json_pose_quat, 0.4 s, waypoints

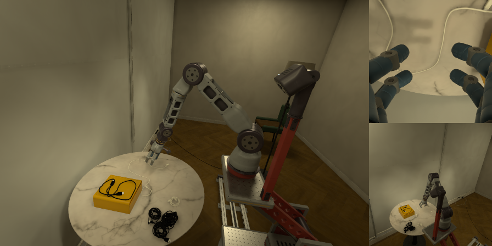R 775 -118 138, 33 -4 -94, 13 99 1, 49, tips 18 -32 146, 18 33 147, -18 33 146, -18 -33 146. Base. Camera 499 826 835, 8 -92 -39, -99 -13 9
{"arm": {"position": [0.775, -0.118, 0.138], "rotation": [0.170, 0.065, 0.983, -0.007], "gripper": 0.049, "thumb": [0.018, -0.032, 0.146], "index": [0.018, 0.033, 0.147], "middle": [-0.018, 0.033, 0.146], "ring": [-0.018, -0.033, 0.146]}, "base": [0.000, 0.000, 0.000]}

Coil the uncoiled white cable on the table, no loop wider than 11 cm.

{"arm": {"position": [0.759, -0.146, 0.126], "rotation": [0.163, -0.222, 0.961, -0.040], "thumb": [0.018, -0.033, 0.146], "index": [0.018, 0.033, 0.146]}, "base": [0.000, 0.001, 0.000]}
